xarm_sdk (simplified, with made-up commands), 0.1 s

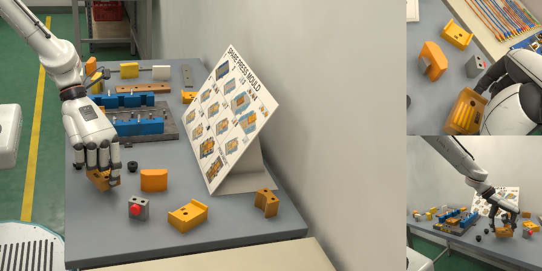R 431 -325 65, 1 -2 -100, 43 -90 2, 49, tips 22 17 177, 21 114 178, 9 61 96, -14 58 85, -30 58 77. Base. Camera 409 -1281 750, 24 82 -52, 97 -25 6
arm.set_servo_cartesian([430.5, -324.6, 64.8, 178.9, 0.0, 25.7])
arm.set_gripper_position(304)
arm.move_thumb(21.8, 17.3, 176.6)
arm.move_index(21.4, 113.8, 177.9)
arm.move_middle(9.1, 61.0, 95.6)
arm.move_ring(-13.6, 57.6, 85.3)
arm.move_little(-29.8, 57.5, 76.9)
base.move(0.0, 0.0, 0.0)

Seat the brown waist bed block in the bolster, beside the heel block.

arm.set_servo_cartesian([433.2, -312.3, 120.3, 178.9, 0.0, 24.7])
arm.set_gripper_position(213)
arm.move_thumb(23.8, 50.4, 171.5)
arm.move_index(24.5, 80.9, 171.9)
arm.move_middle(9.1, 61.1, 91.6)
arm.move_ring(-14.6, 58.6, 81.3)
arm.move_little(-29.8, 58.6, 73.9)
base.move(0.0, 0.1, 0.0)
